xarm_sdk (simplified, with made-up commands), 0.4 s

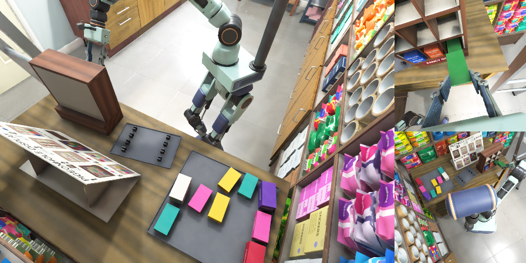R 624 -272 988, 45 35 -82, 61 -79 0, 52. Base. Camera 669 684 1656, -35 -46 -82, -85 52 7
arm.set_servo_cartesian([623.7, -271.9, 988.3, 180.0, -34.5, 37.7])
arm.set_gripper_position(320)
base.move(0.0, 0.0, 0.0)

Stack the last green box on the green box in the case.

arm.set_servo_cartesian([631.0, -265.6, 987.6, 180.2, -34.8, 37.6])
arm.set_gripper_position(309)
base.move(0.0, -0.1, 0.0)
